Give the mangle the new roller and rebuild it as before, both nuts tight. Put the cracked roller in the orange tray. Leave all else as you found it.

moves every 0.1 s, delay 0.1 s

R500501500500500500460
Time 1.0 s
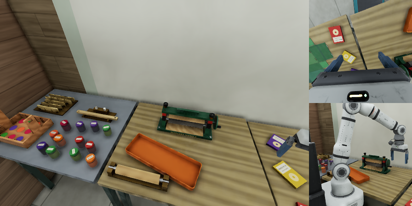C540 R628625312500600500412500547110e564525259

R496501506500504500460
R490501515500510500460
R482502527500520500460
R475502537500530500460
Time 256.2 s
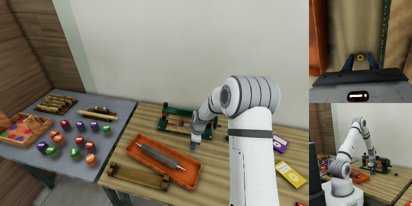C540 R555684371500600500526500597041e549553314

hold
hold
hold
hold
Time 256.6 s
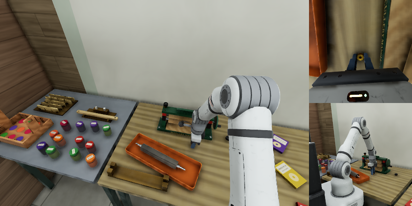C540 R555684372500600500526500597020e549553314

hold
R500499500
R500489500
R500476500
R502460501
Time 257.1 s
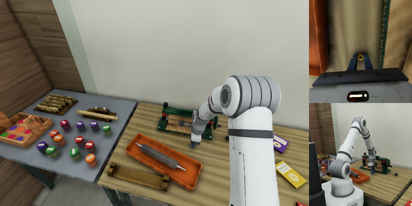C540 R555682371500600500526500597019e549552313

R505449503
R510444507
R514445511500501500500
R519449516
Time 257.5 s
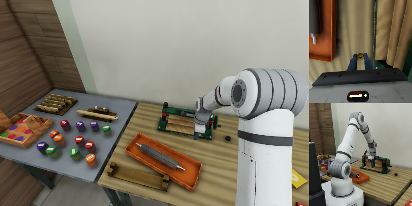C540 R557663373500600500525500597019e550544304

R524453520
R530458525
R534464528
R535475528
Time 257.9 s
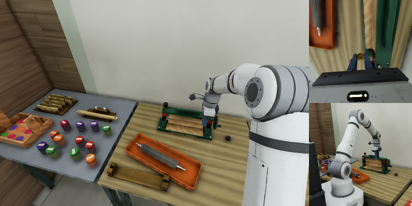C540 R567642381499600500526500596019e553541300

R532487525
R521503518
R511513509
R503513503
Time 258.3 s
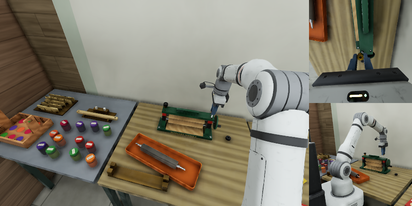C540 R579636390499600500526500596019e558546305

hold
hold
R499501500500501500500
hold
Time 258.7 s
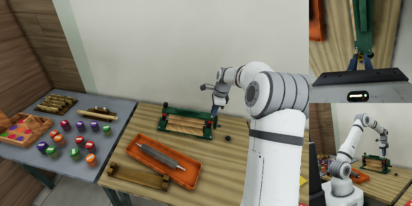C540 R580639391500600500526500596019e559548307

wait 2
R500501499
R500502499
R500504499
R500506500
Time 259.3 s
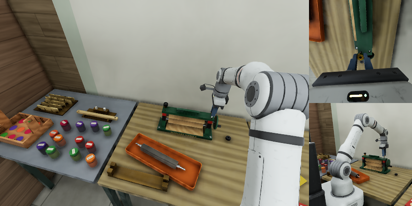C540 R580639391500600500527500596019e559548307

R500507500
R500507500
R500507499
R500507499
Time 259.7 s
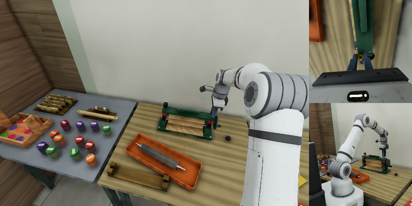C540 R580642391500600500527500596019e559548308

R500507500
R500507500
R500506500
R500506500
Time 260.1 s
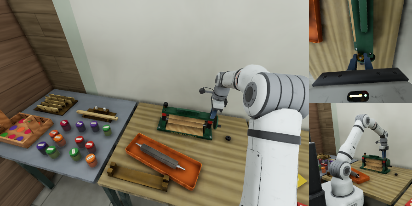C540 R580644391500600500527500596019e560549308

R500507500
R500501500
hold
hold
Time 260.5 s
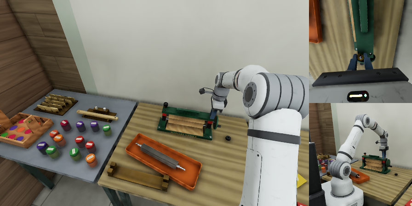C540 R580644391500600500527500596019e560549309

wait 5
R500502501
hold
R499502500
R499502499
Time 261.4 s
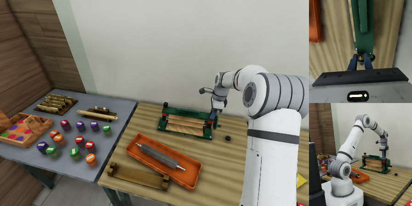C540 R580644391500600500527500596019e560549309

hold
R500502499
R501501499
hold
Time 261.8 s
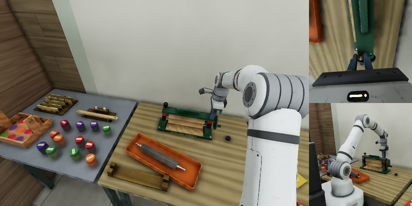C540 R580645391500600500527500596019e559549309

R501500499
R502500500
hold
R501501501
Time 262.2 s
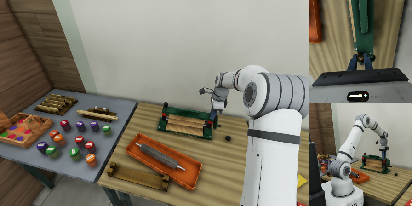C540 R580645391499600500527500596019e560549309

hold
R500502500
R500503499
R500504499
R500505500
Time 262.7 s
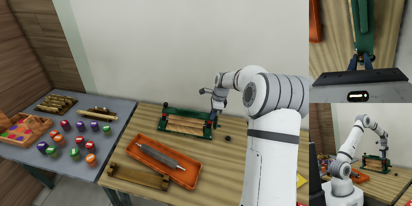C540 R580645391500600500527500596019e560549309

R500506500
R500505500
hold
hold
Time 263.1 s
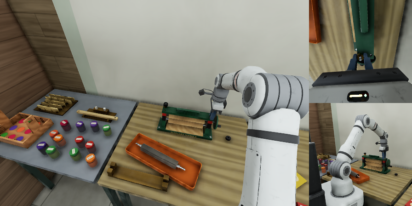C540 R580646391500600500527500596019e560550309

R500501500
hold
hold
hold
R500501500500500500530
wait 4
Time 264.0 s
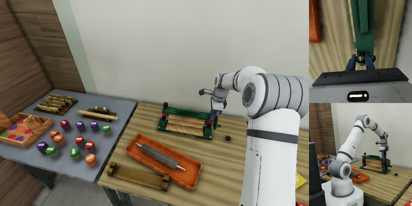C540 R580646391500600500527500596031e560550309

hold
R500500500
R501491499500495500500
R503480499500488500500
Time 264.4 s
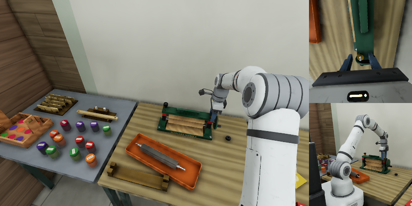C540 R580646391500600500527500596049e560550309

R512471496500472500500
R523469493500457500500
R534477491500447500500
R538489490500444500500
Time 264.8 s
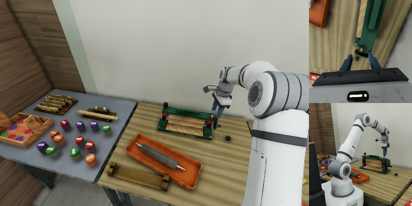C540 R585636389500600500491500600049e561547306

R538503490500443500500
R535512490500444500500
R530520491500444500500
R525525493500443500500
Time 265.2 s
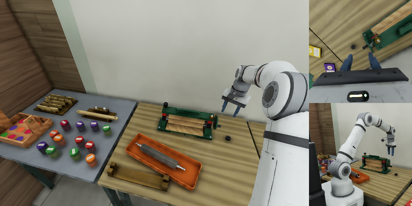C540 R600635385500600500423500563049e567547303

R520530494500443500500
R517534496500443500500
R513536497500443500500
R510539497500443500500
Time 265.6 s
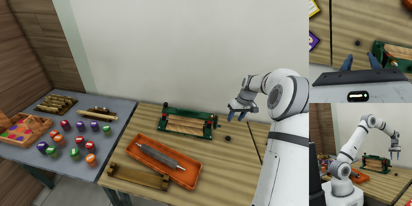C540 R609646382500600500401500488049e573551306

R507542497500444500500
R505545498500445500500
R503544499501451500500
R501540499501459500500
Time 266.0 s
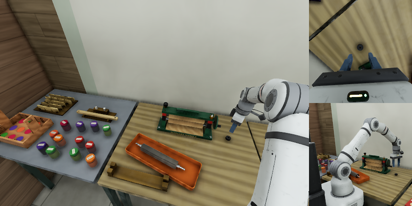C540 R612663381500600500439499421049e577557311

R500529499500475500500
R500518500500490500500
R500508501
hold
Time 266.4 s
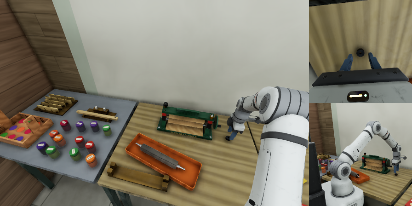C540 R613675381500600500474500404049e579563314

hold
R500511500
R500520500
R500522500
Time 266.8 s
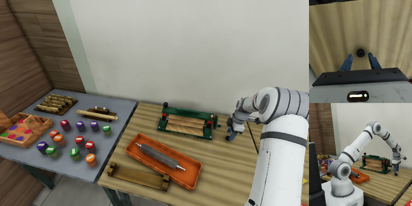C540 R613677381500600500473500404049e579564315

R500515500
R500508500
hold
hold
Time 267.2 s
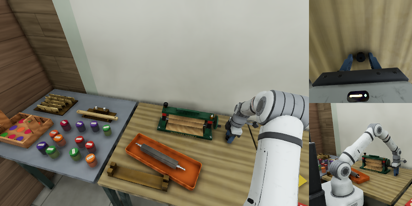C540 R613683381499600500473500404049e580567317

hold
R500500499500499499469
hold
R500501500500500500500
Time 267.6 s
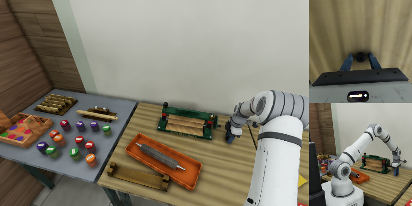C540 R613683381500600500474500403046e580567317

hold
hold
hold
R500499500
R500491500500498500500
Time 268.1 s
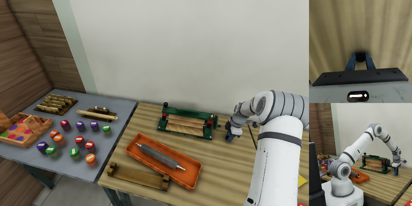C540 R613683381500600500474500403028e580567317

R499480500500495500500
R498467500500487500500
R495457501500479500500
R492451502500472500500
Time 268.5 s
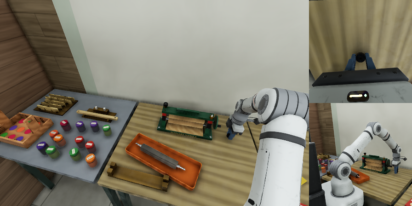C540 R613676381500600500482500402028e579563315

R488450503500468500500
R482452505500465500500
R477455506500464500500
R471459507500463501500
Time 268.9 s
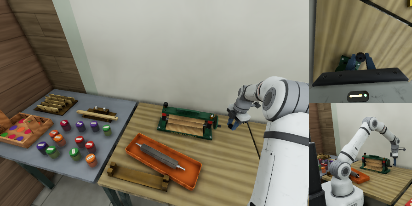C540 R608655383500600500526500403028e573554309

R467463508499464501500
R461469510499465500500
R458475511500468500500
R461484510500474500500
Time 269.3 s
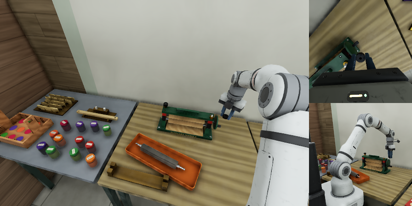C540 R594640387500600500570500429028e565548305

R467494509500481501500
R479506506500488501500
R490514503500493500500
R497512500500497500500
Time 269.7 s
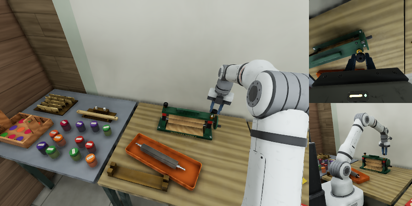C540 R581636391500600500588500452028e559547306

hold
R500501500
hold
hold
hold
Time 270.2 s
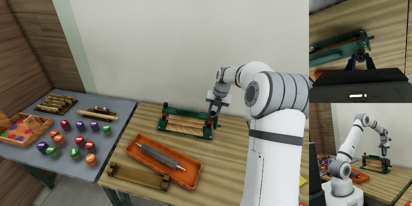C540 R580639391500600500589500455028e559548307

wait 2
R500502500
R500504501
R500506500
R500507500
R500507499
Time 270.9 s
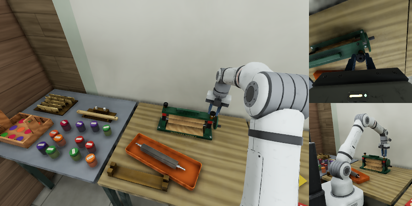C540 R580640391500600500589500455028e559548307

R500507500
R500507500
R500505500
R500501500
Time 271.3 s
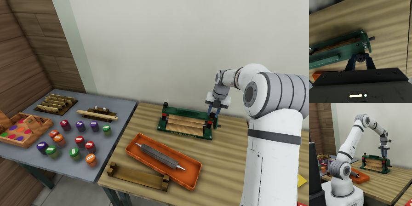C540 R581642391500600500589500455028e559549308

hold
hold
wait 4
R500501499500504500500
R500501499500525500500
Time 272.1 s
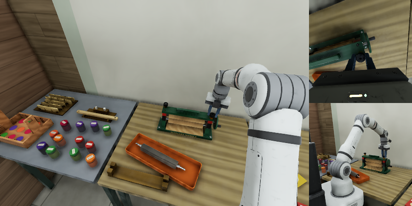C540 R581642391500600500589500454028e559549308

R500501499500547500500
R500501499500560500500
R499501499500563500500
R499501500500564500500
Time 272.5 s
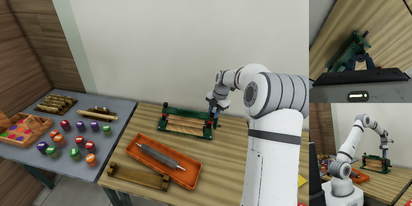C540 R581642391500600500542500409028e559549308

R499501500500563500500
R499501500500563499500
R499501500500563499500
R499501500500564499500
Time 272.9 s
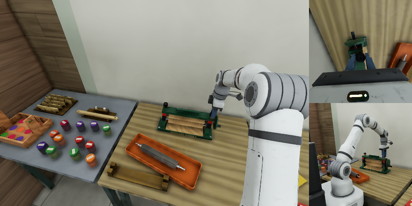C540 R581642391500600500456500410028e559549308

R499501501500564500500
R499501501500563500500
R499501501500563499500
R499501501500563499500
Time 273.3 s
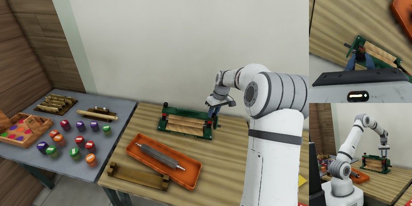C540 R580642391500600500402500479028e559548308

R500501501500563500500
R500501502500563499500
R500501502500564499500
R500501502500564499500
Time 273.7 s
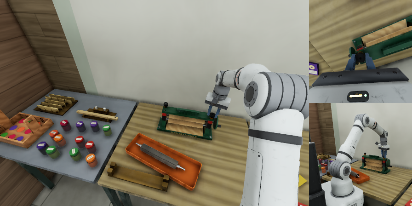C540 R580642391500600500422500563028e559548308

R501501501499563499500
R501501501499563499500
R501501501499563499500
R501501501499563500500
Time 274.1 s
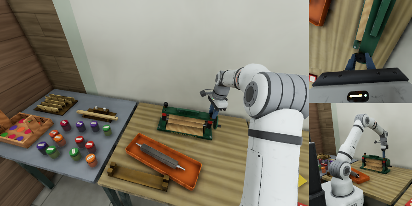C540 R580642391500600500501500600028e559548308

R501501501499563500500
R501501500499564500500
R501501500499564500500
R501501500499563500500
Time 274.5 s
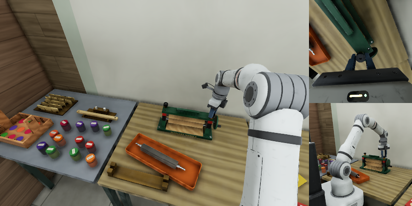C540 R580642391500600501579500562028e559549308

R501501500499559500500
R501501500499539500500
hold
R500501500500503500500
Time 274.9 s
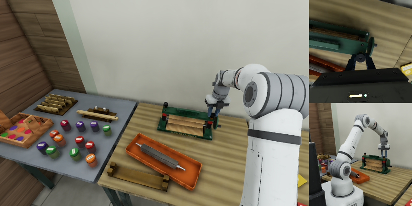C540 R580642391500600500600500499028e559549308

hold
hold
R500501500500499500511
hold
hold
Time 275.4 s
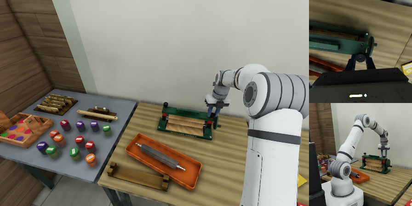C540 R580642391500600500600500498028e559549308

hold
R500501499500496500500
R500501499500475500500
R500501499500453500500
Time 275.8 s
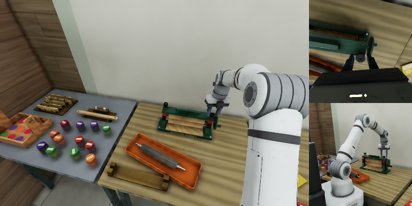C540 R580642391500600500600500501039e559549308

R500501500500440500500
R500501500500437500500
R500501500500436500500
R500501499500437500500
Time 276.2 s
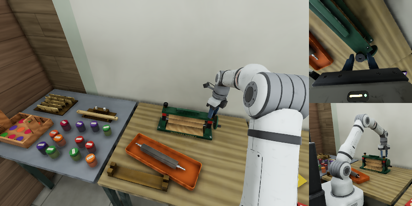C540 R581643391500600500572500569039e559549308

R500501499500437501500
R500501500499437501500
R500501500500436500500
R499501500500436500500
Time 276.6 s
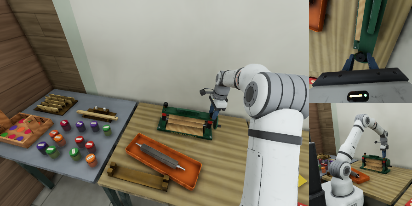C540 R581643391500600500492500600039e560549308

R499500499500437500500
R500501500500437500500
R500501500500437500500
R500501500500437500500
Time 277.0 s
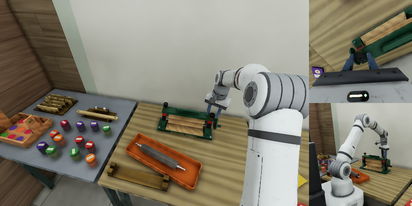C540 R580643391500600500417500555039e559549308

R500501500500436500500
R500501500500436500500
R500501499500437500500
R500501499500437500500
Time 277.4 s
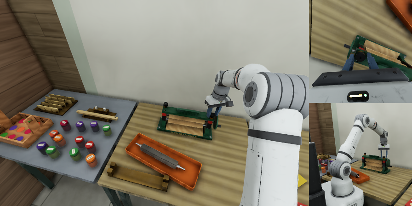C540 R580643391500600500405500469039e559549308

R500501500500437500500
R500501500500437500500
R500501500500437500500
R500500500500436500500
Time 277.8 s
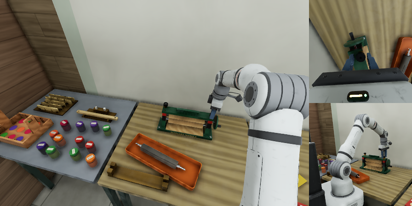C540 R580643391500600500464500407039e559549308

R500500500500436500500
R500501500500437500500
R500501500500437500500
R500501500500441500500
